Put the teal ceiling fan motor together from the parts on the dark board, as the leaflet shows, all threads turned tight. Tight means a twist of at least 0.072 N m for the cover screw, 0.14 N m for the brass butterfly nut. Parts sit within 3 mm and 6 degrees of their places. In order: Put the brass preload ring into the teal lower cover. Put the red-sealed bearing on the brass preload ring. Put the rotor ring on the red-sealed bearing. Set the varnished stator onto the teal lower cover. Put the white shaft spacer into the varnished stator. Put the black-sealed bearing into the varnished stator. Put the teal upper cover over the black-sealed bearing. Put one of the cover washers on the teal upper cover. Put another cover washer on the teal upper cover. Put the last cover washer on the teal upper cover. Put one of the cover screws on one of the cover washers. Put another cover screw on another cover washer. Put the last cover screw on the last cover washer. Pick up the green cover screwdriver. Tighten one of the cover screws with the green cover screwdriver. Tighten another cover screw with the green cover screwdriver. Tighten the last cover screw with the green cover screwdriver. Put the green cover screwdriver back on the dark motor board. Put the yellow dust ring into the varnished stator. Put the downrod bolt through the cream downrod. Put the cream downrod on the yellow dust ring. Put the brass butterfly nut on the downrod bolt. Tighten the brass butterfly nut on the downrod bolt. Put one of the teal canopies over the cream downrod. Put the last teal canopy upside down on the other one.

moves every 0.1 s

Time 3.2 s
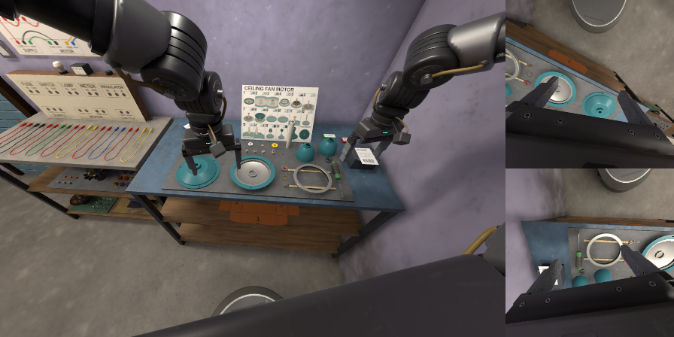C548 R587597350500600500402500481110e616496303 L474589331500600500402500481110e434484291 E489548

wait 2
R502499500
R504498499
R507496498501501501500
R511495498502501501500
R514494497502502502500
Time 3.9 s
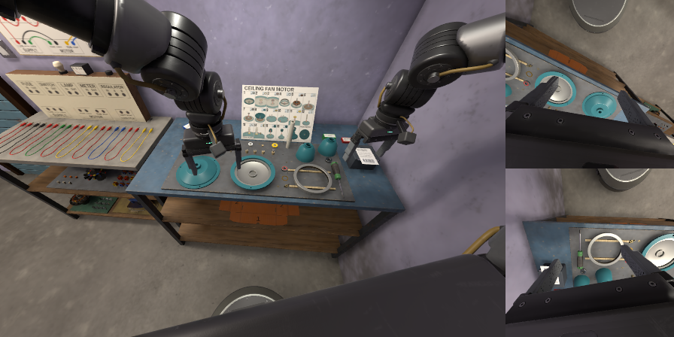C548 R589596350499600501402499482110e619496301 L474589331500600500402500481110e435484291 E489548

R516494496502502502500
R518494495503502502500e516500481
R520494493503501503500e517501478
R520494492503501503500
R521495490503502504500
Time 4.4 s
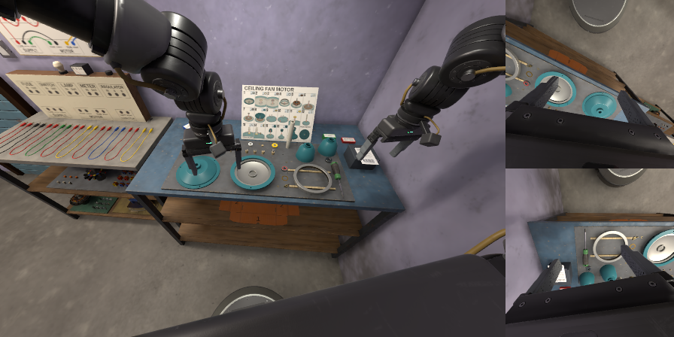C548 R598593347495600506401496485110e627497291 L474589331500600500402500481110e434484291 E489548

R521497489503502505500
R520500488503501506500
R517502488503500507500e524516472
R514505488504499507500
R510507487504498508500
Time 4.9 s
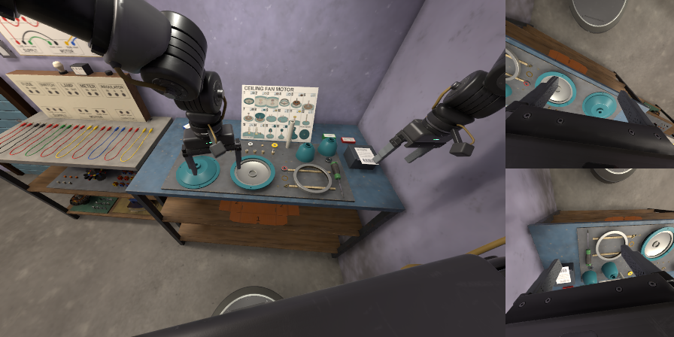C548 R607593342484598511402486485110e639504278 L474589331500600500402500481110e434484291 E489548

R506510487504497509500
R501512488504496510500
R495515490504494510500e521537482
R503501498500500500500
hold
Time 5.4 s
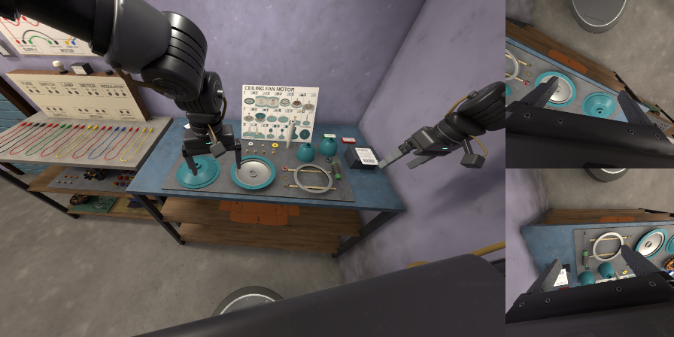C548 R609595338477596514404480483110e645511271 L474589330500600500402500481110e435484291 E489548

hold
R501500499 L501499499
hold
hold
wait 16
B500500502
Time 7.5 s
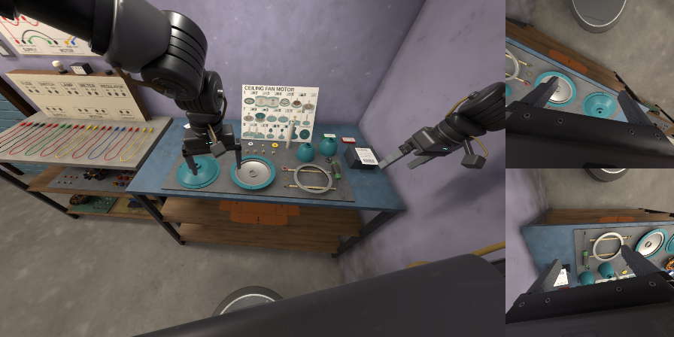C548 R609595338477596514404480482110e645511271 L474589330500600500402500481110e435484291 E489548

B500500513
B500500530
R499500501 B500500548
R496499502 L496501501 B500500560
R495499502 B500500565
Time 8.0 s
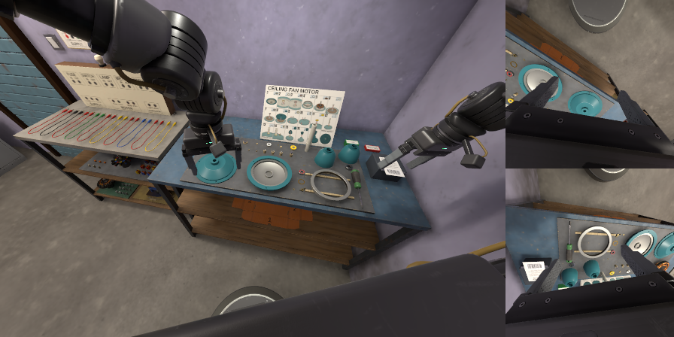C548 R609595339477596514404479482110e646511267 L474589330500600500402500481110e436484292 E489548

B500500564
B500500554
B500500541
R503500499 B500500523
R502500499
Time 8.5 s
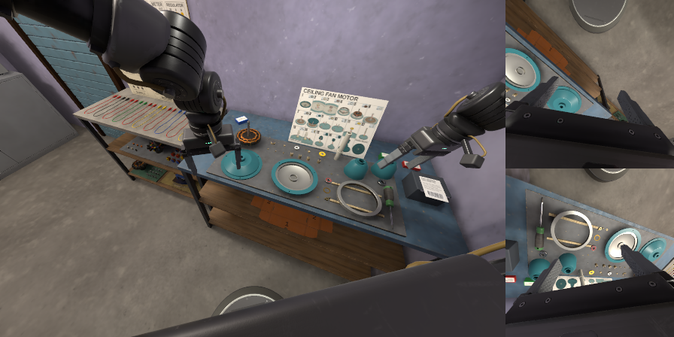C548 R609595339477596514404480482110e645511271 L474589330500600500402500481110e435484291 E489548

R502500498 L502500500
hold
hold
hold
hold
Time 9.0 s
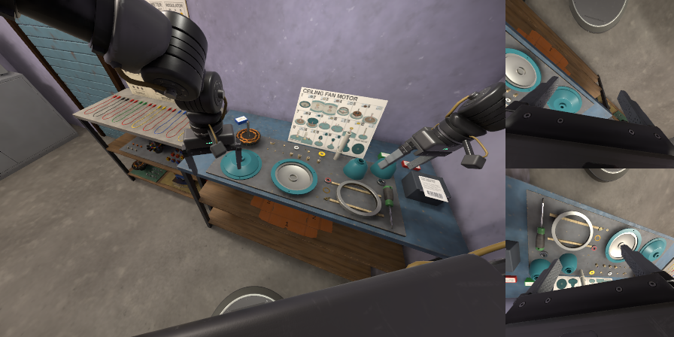C548 R609595338477596514404480482110e645511271 L474589330500600500402500481110e434484291 E489548

hold
hold
hold
hold
R499500499
R498501498500500502500
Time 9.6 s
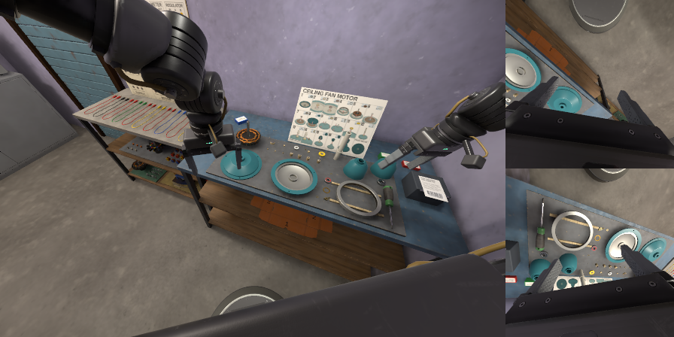C548 R609595338477596514404480482110e645511271 L474589330500600500402500481110e434484291 E489548

R498503497500499503500
R497504497501499504500
R495505496501499505500
R493506495501498507500e510520493
R490507495501497508500e511525493
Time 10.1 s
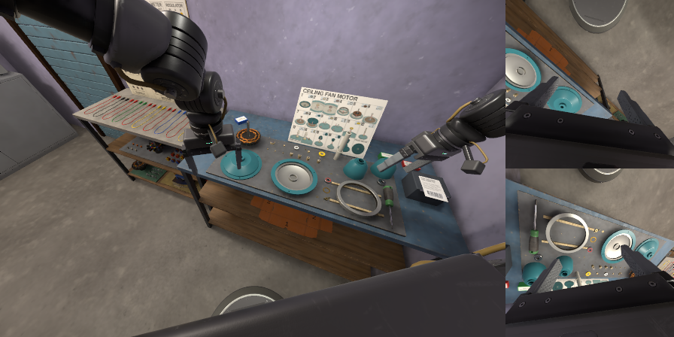C548 R607597337470594515406473480110e648517268 L474589330500600500402500481110e434484291 E489548

R487509495501496509500e511529495
R483510494501496510500e510531496
R478510495501494511500e510533498
R473510496502493512500e509537500
R469510497502491512500e507539505
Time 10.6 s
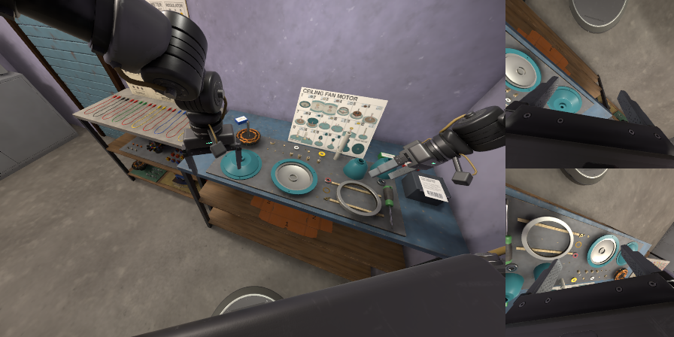C548 R598602334453587513414458472110e653532267 L474589330500600500402500481110e434484291 E489548

R464508499503489513500e503540510
R459507500503487513500e501542516
R456506500504486512500e498540520
R452504500504484511500e495538525
R450502500505483510500e491534529
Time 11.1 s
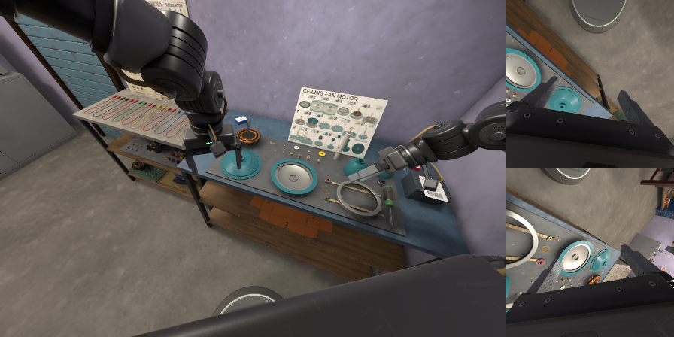C548 R578605334434575505432444452110e653551274 L474589330500600500402500481110e434484291 E489548

R448500501506482509500e488529536
R447499500507480508500e484524539
R447497499507479506500e480517542
R449495497508479504500e478509544
R451494496509478502500e475501545
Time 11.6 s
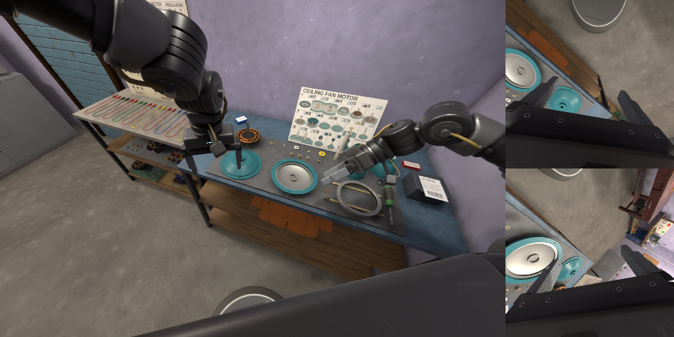C548 R553605334426567489459444428110e645562293 L474589330500600500402500481110e434484291 E489548

R454494495510478500500e472496546
R458494494510477498500e469489545
R462494494511478496500e468481543
R468493494512478494500e467473539
R474493495512479492500e467465536
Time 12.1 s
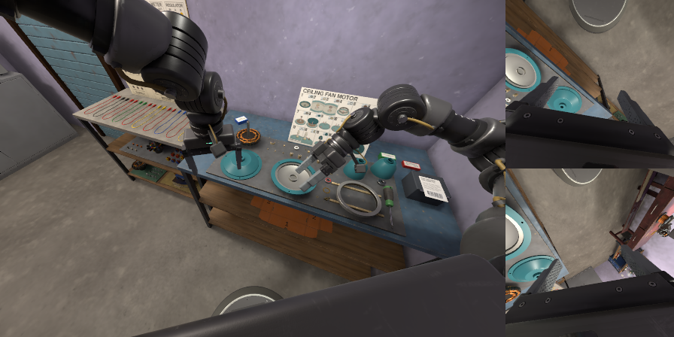C548 R534602331436573475489459409110e631556314 L474589330500600500402500481110e435484291 E489548

R480494496512480491500e466460530
R486494498512481490500e467458525
R491494500513482489500e468456520
R496494502513484488500e468455515
R501494504512486487500e470453510
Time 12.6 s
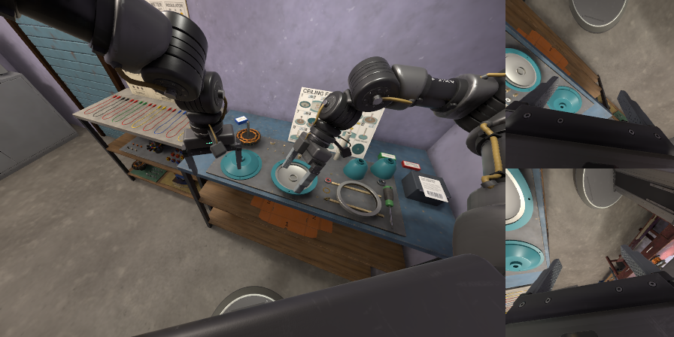C548 R527599331458587475513479403110e615536326 L474589330500600500402500481110e435484291 E489548

R505493506512487487500e472454505
R508491508511489487500e475454500
R510491509511490487500e475457497
R512490509510492488500e477460494
R512489509509493489500e480464493
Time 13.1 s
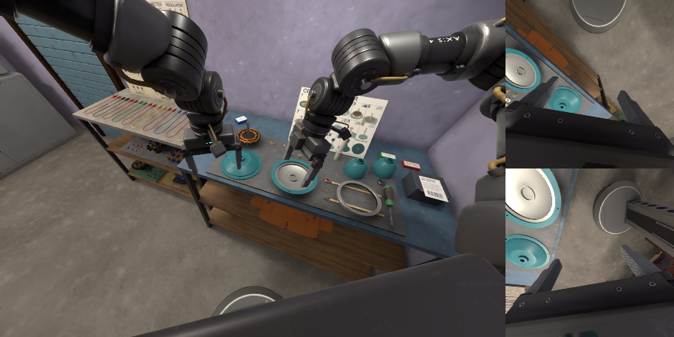C548 R531595335482597487528492404110e602514326 L474589330500600500402500481110e435484291 E489548

R513489509508494490500e483468492
R512490509507496491500e485473492
R512491508506497492500e487477491
R510492507505498493500e489481492
R508493505504498495500e491485493
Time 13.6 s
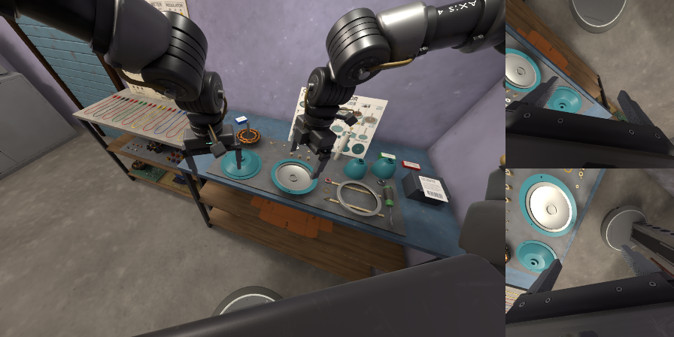C548 R537590339497600497534499406110e596501322 L474589330500600500402500481110e435484291 E489548

R505495503503499496500
R503497502502499498500
hold
hold
hold
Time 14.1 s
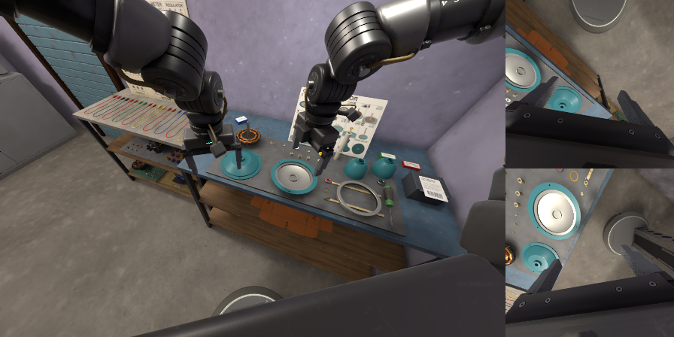C548 R538589340500600500536500407110e594499321 L474589330500600500402500481110e434484291 E489548

hold
B500500498
B500500490
B500500476
R501500499 B500500461
R503500499 L503500500 B500500448
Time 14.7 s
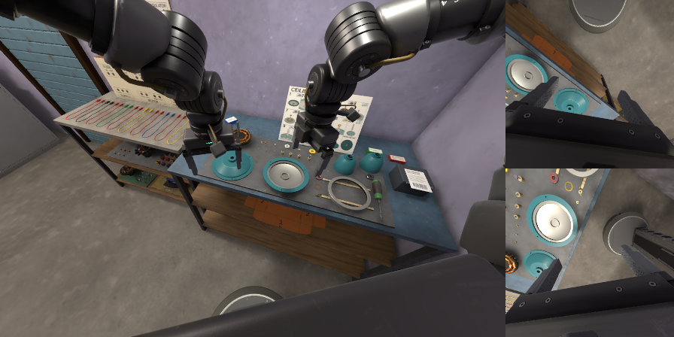C548 R539589340500600500536500407110e593499322 L475589330500600500402500481110e434484290 E489548

B500500437
B500500429
R501500499 L501499499 B500500426
B500500425
B500500427
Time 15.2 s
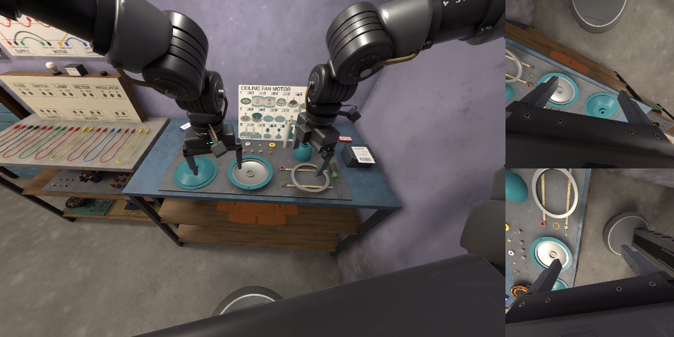C548 R539589340500600500536500407110e592499323 L475589330500600500402500481110e433484289 E489548

L500500500 B500500433
B500500442
B500500455
R498499500 B500500467
R497499500 L497500499 B500500482
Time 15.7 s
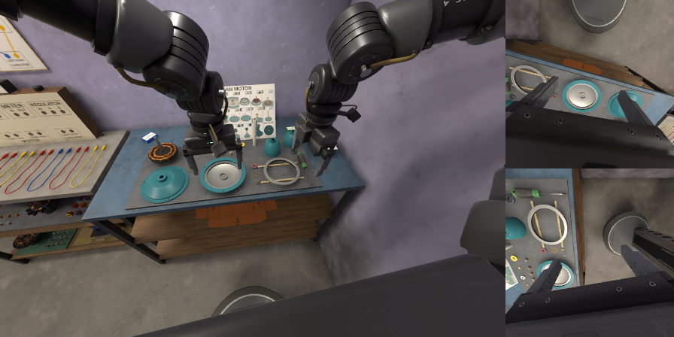C548 R539589340500600500535500407110e594499321 L475589331500600500402500481110e434484291 E489548

B503500494
B513500500
B527500501
R499502504 B540500501
B551500501
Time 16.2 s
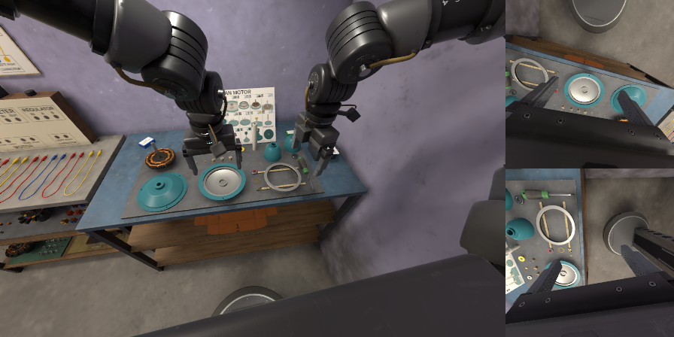C548 R538589340500600501536501407110e595499319 L474589331500600500402500481110e435484290 E489548

B559500501
B562500501
B562500500
B557500500
B551500500
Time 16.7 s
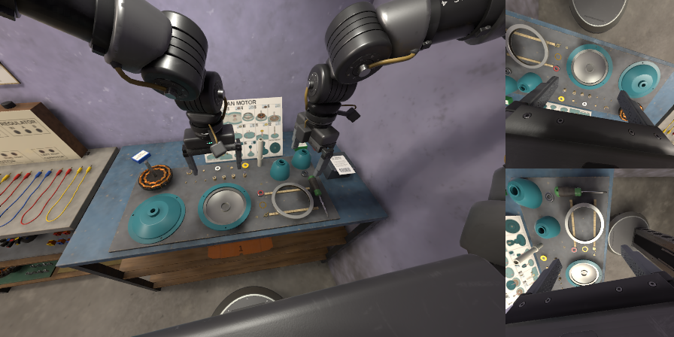C548 R538589340500600500535500407110e594499320 L475589330500600500402500481110e435484291 E489548

B541500500
B528500500
B514500500
B504500493
B499500477
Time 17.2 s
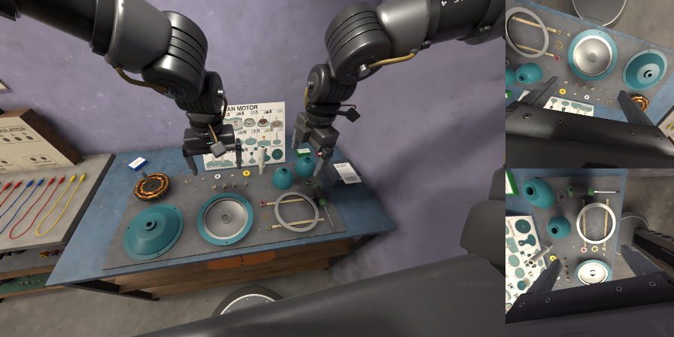C548 R539589340500600500536500407110e594499321 L475589330500600500402500481110e435484290 E489548

B499500459
L503500501 B500500451
B500500456
B500500473
hold
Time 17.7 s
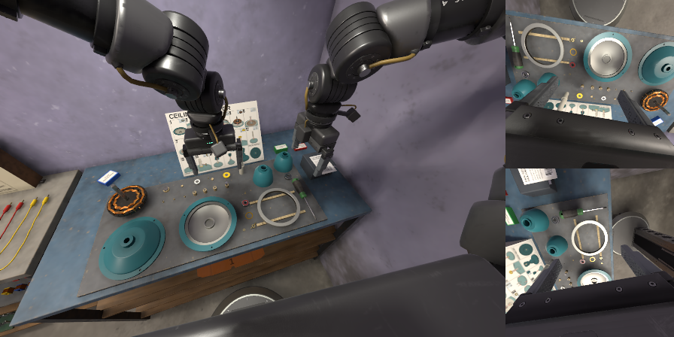C548 R538590340499600500535500407110e593499320 L474589330499600500402499481110e433484290 E489548

L495499497
hold
hold
hold
hold
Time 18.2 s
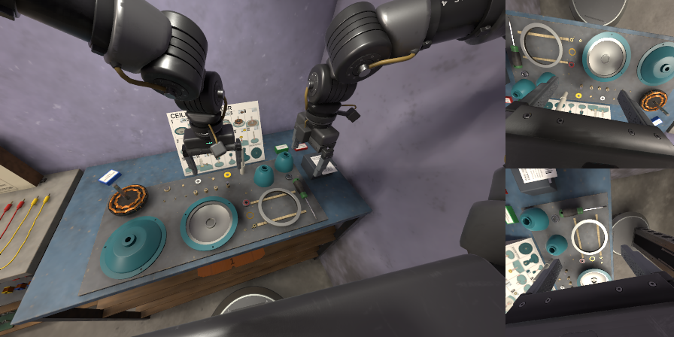C548 R538589340500600500535500407110e594499320 L474589330500600500402500481110e434484291 E489548

hold
hold
hold
hold
hold
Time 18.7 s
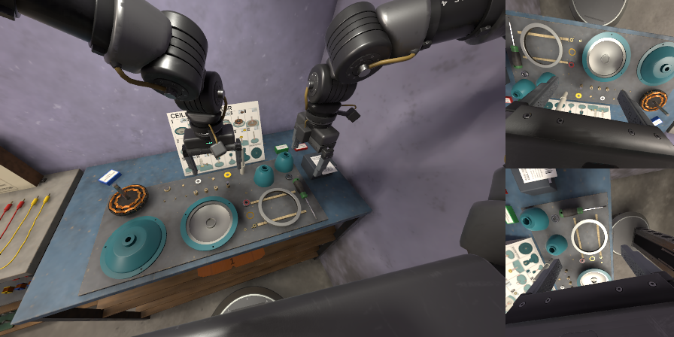C548 R538589340500600500535500407110e594499321 L475589330500600500402500481110e435484291 E489548

R501502500 L501502500
R500508500e500509500 L500508500e500509500
R499517499e500518500 L499518500e500518500
R499526500e500525501 L499526500e500525501
R500529500e500526502 L500528500e500526502
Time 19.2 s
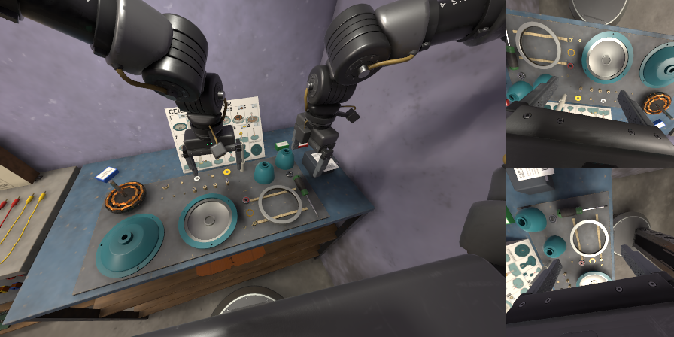C548 R538590340500600500536500407110e594498321 L475590330500600500402500481110e435483292 E489548

R501527500e500525502 L500527500e500525502
R500523500e500523500 L500523500e500523500
R500517500e500520498 L500517500e500520497
R499510499e500513497 L500510499e500513496
hold
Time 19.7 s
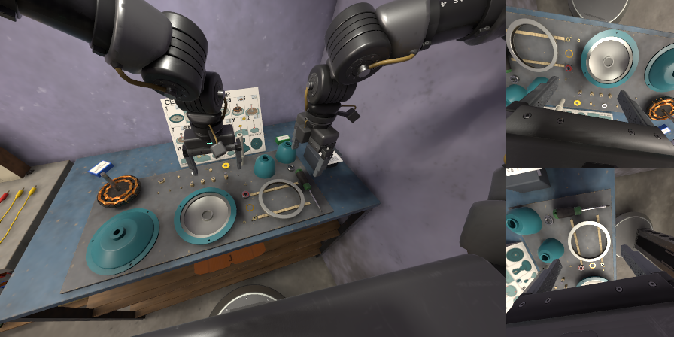C548 R538589340500600500535500407110e594499321 L475589330500600500402500481110e435484291 E489548

hold
R500500500
hold
hold
L500500500 E507501
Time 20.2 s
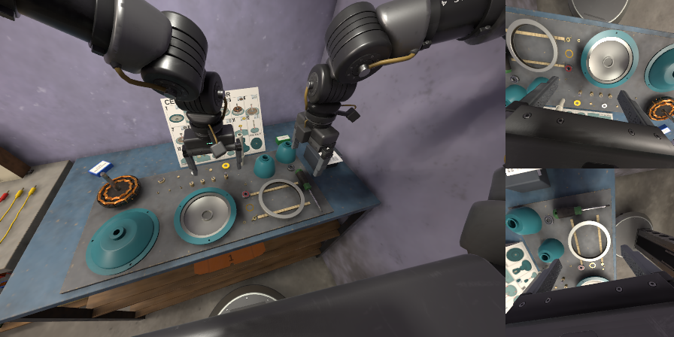C548 R538589340500600500535500406110e594499321 L475589330500600500402500481110e435484291 E489548

E527503
E552506
E566507
E558506
hold
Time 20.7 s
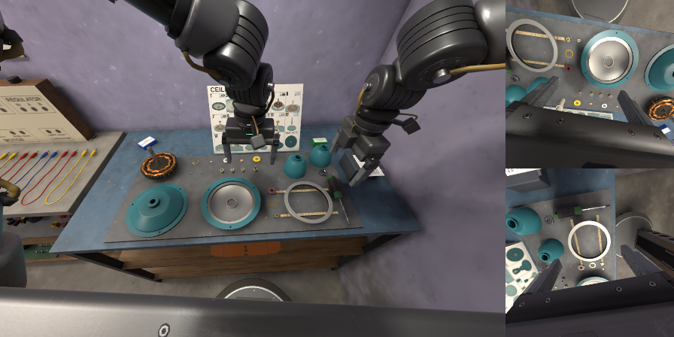C550 R564589327500600500511500401110e614498294 L500589334500600500400500507110e452483306 E504550

hold
hold
hold
hold
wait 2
R491509500500500500460 L493500500500490500500
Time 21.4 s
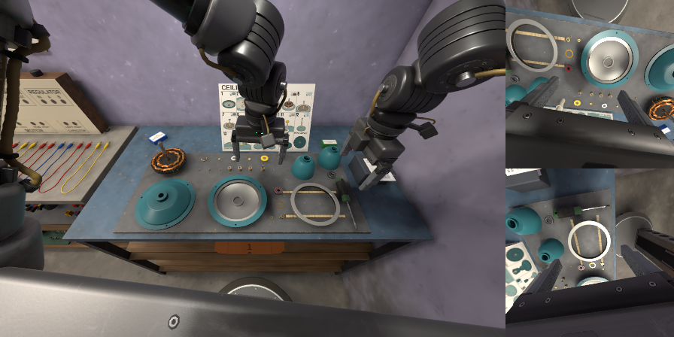C550 R567589324500600500507500400110e616498290 L504589334500600500400500510110e454483307 E506550

R481521501500500500460 L485501500500478500500
R468534503500500500460 L476502500500465500500
R459542504500500500460 L471504500500457500500e467508514
R455547504500500500463 L468504500500452500500e463510515
R454548503500499500500 L468503499500451500500
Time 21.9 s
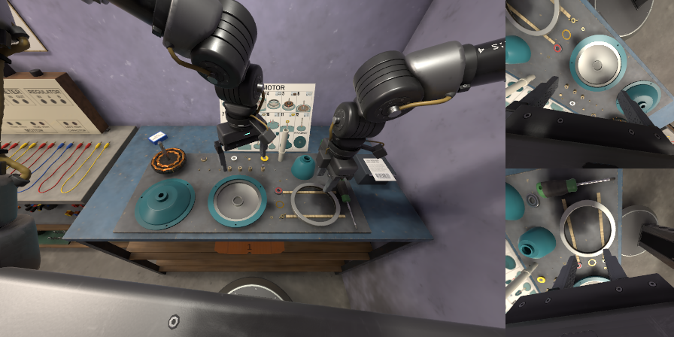C550 R551607326500600500507500400041e604507304 L491590333500600500415500448110e442486312 E506550

R455548503 L468502499500451500500
R455548503e454534532 L469502498500452500500
R456548503e453534527 L469503499500451500500
R458546503 L469504499500451500500
R466540502 L468504499500451500500e472504499
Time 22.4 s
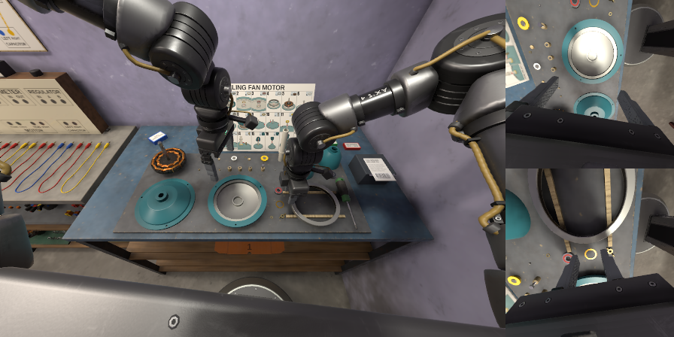C550 R529630327501600500508500400040e581524320 L476591333500600500480500402110e426488314 E506550

R476531501 L469503499500452500500e469508502
R488518501 L470502499500452501500e466513504
L470502499500451501500e466513502
L469503499500451500500e469509497
L468503499500451500500e470506494
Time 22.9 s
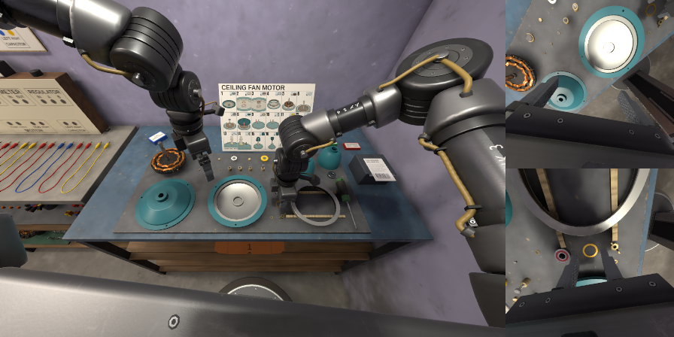C550 R525637328500600500508500400040e574531323 L461593333500600500558500419110e410493314 E506550

L469503499500451500500e469510495
L469503499500452500500e466516497
L469503499500452500500
L468503499500451500500
L468503499499451500500
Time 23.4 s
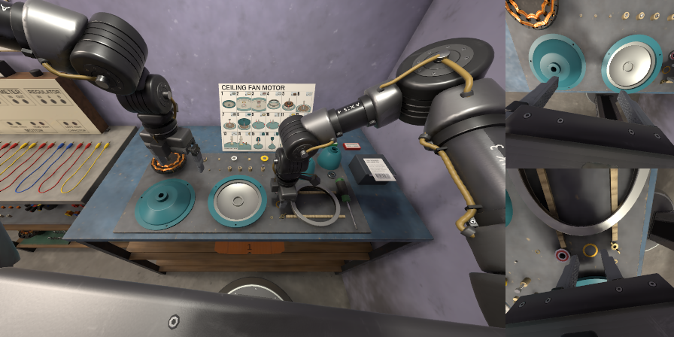C550 R525637328500600500508500400040e575531323 L446594332500600500599500487110e394499312 E506550

L469503499499451500500e474507488
L469503499500451501500
L469503499500451501500
L469503499500451501500
L469503499500451500500e475509485
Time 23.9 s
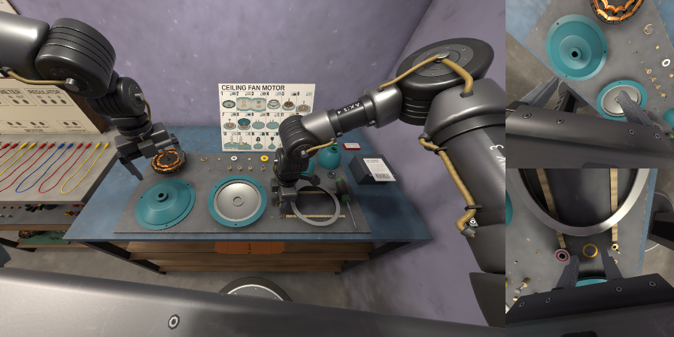C550 R525637328500600500508500400040e574531323 L431596332500600500577500564110e381503306 E506550

L468503499500451500500e476508483
L470502499500453500500
L474502499500460501500
L480502500500468501500
L488501500500482500500
